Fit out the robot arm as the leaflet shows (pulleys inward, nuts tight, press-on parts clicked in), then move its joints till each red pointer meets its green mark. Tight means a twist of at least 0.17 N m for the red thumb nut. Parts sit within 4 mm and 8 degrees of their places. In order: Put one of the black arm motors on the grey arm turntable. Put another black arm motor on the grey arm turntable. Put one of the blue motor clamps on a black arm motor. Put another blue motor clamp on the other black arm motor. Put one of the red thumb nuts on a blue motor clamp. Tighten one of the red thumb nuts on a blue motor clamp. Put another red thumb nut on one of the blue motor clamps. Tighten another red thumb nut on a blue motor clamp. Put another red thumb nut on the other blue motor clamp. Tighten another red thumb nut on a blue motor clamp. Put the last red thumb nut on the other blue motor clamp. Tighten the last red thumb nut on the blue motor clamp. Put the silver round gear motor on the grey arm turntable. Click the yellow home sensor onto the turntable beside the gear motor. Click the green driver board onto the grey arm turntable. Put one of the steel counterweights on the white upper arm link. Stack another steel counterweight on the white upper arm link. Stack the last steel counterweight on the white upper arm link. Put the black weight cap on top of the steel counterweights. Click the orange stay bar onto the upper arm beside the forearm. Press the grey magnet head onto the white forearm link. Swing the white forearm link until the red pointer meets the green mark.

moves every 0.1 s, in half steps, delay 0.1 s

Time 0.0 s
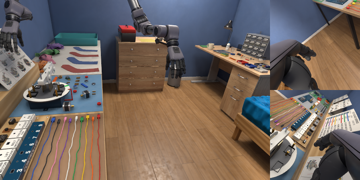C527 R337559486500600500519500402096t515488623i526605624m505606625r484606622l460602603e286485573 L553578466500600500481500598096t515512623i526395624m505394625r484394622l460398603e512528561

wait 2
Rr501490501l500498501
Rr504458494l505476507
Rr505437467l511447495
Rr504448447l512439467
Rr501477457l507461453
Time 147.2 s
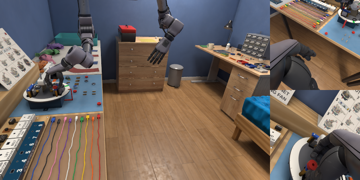C527 R394602455486599499402486489029t515525624i522569626m505569625r489540566l473538559e423541536 L533571520464581547540468586096t515512623i526395624m505394625r484394622l460398603e559523598

R502500501509392501500
R500500503509390501500
R499500504510390500500
R500500503510394500500
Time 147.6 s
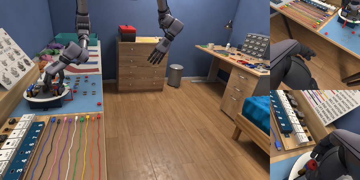C527 R394602456486599496441489420029t515525624i522569626m505569625r489540566l473538559e413539555 L533571520464581547540468586096t515512623i526395624m505394625r484394622l460398603e559523598

R499498502508396499500
R499498502508398499500
R497498500510400500500
R498498499511400498500
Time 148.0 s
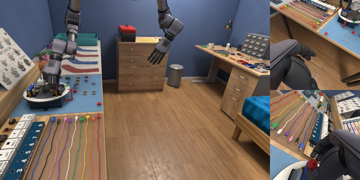C527 R394603456489599494515496401029t515525624i522569626m505569625r489540566l473538559e393533560 L533571520464581547540468586096t515512623i526395624m505394625r484394622l460398603e559523599

R500498500511402498500
R498496499511400498500
R499498502513396499500
R498496499513394499500
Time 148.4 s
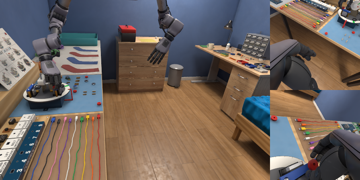C527 R394603456491600495578504438029t515525624i522569626m505569625r489540566l473538559e372525549 L533571520464581547540468586096t515512623i526395624m505394625r484394622l460398603e559523599

R498496499514392498500
R500496497514392498500t500502500i500496500m500497500
R500498497516390499500t500505500i499494500m500495500
R501500498514394501500i499494500m500495500
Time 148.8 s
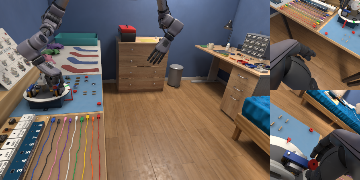C527 R394602456493600498599507515026t515526624i522567626m505568625r489540566l473538559e372527529 L533571520464581547540468586096t515512623i526395624m505394625r484394622l460398603e559523599

R501500498513408502500t500505500m500495500
R500502500510438503500t500501499i500497499m500499499
R501502498503500500500t500510497i499493498m500495498r500500499l500500499
R502502501496556499500t500519494i499489496m500492496r500500497l500500497
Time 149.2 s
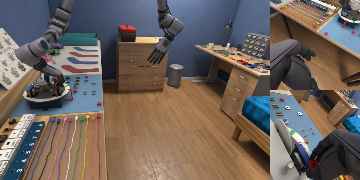C527 R394603456493600500576505565019t516529624i522563626m505563625r489540566l473538559e387533514 L533571520464581547540468586096t515512623i526395624m505394625r484394622l460398603e559523599

R500500503493588500500
R502500501490602497500t502520493i499490496m500490496r500500497
R503500500487606498500t503519494i499491497m500491496r500500497l500500498
R503500500487608498500t503518494l500500498
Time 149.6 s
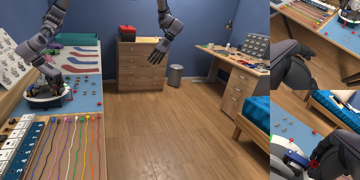C527 R394603456493600499600507502015t514531624i522561625m505563625r489540562l473538556e374528526 L533571520464581547540468586096t515512623i526395624m505394625r484394622l460398603e559523599

R501500498487610498500t503517494i499492497r500500497l500500498
R501500498487606498500t503516495m500492497r500501497l500501498
R501500498487604498500
R501500498486600499500i499492498r500501498l500501498
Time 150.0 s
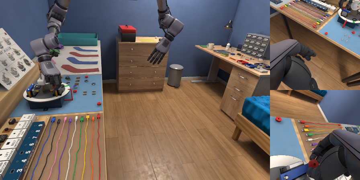C527 R394603456493600497570503429016t515532624i522561625m505563625r488541558l473538554e371525547 L533571520464581547540468586096t515512623i526395624m505394625r484394622l460398603e559523599

R501500498486600499500
R501500498487600501500t503515495m500491496r500501498l500501498
R500500497489600502500t504514496
R500500497489602502500t504513496r500501499l500501499
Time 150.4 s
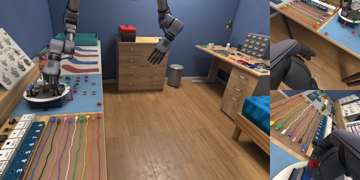C527 R395603456491599495503495400016t513532623i522561625m505565625r488542556l472539551e390532559 L533571520464581547540468586096t515512623i526395624m505394625r484394622l460398603e559523599

R498500499487604501500t505512497i499493498
R498500499487608501500t506512497r500501500
R496500499489608502500t508512497
R493500502490610503500t508514496m500488495
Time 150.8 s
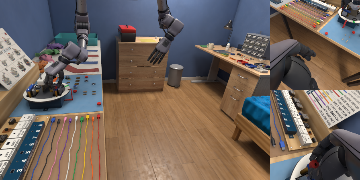C527 R395603455489599495431488429014t514533623i521558625m505565626r488543556l472540551e411538556 L533571519464581547540468586096t515512623i526395624m505394625r484394622l460398603e559523599

R492498507490610503500t503511497i500497499m500487495
R492498511492610501500t499506498i500501500m500488495
R493500510491610498500t498505499m500491497
R494502508491610498500t498507498i500502501m500492497
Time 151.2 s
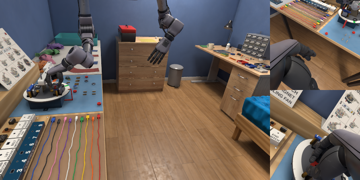C527 R395603454486599496401486493011t518534624i521555624m505564625r488543556l472540551e422541538 L533571519464581547540468586096t515512623i526395624m505394625r484394622l460398603e559523599

R496502509494598498500t500503499i500501501m500497499
R498500506494584498500t501500500i500499500m500502500
R499500504498556499500t502500500i500499499m500501500
R502500501501524498500i500501500m500501500
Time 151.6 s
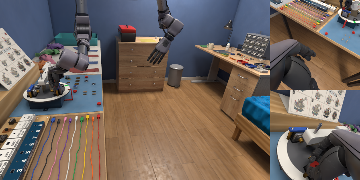C527 R393603455486599500422489562013t516532624i521556624m505565626r488543556l472540551e422540519 L533571519464581547540468586096t515512623i526395624m505394625r484394622l460398603e559523599

Rt501500500i500502500m500501500
Rt501499500i500503500m500502500
Rt500495499i501508500m500505499r500499502l500499501
Rt498494500i501513501m500504500r500499505l500499504
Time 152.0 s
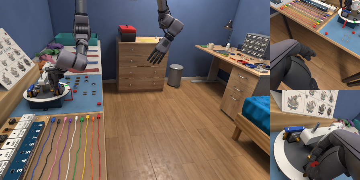C527 R394603455486599502430489570016t518531624i521557624m505567626r488543556l472540551e421539515 L533571519464581547540468586096t515512623i526395624m505394625r484394622l460398603e559523599

Ri501514502m500502500r500497507l500499504
Rt498497501i501508501m500499500r500498507l500499505
Rt498496501m500501500l500499504
Rr500500503l500499504
